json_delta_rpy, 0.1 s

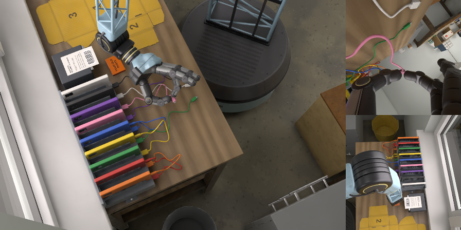R 618 -77 845, 33 90 -29, -67 44 60, 4, tips 0 -16 159, 30 95 176, 0 11 161, -30 94 177. Camera 1074 107 2052, -31 -13 -94, -38 92 0

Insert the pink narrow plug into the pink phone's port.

{"arm": {"position": {"x": 2.0, "y": -7.9, "z": 1.9}, "rotation": {"roll": 4.2, "pitch": 3.0, "yaw": -6.3}, "grip": 0.00}}
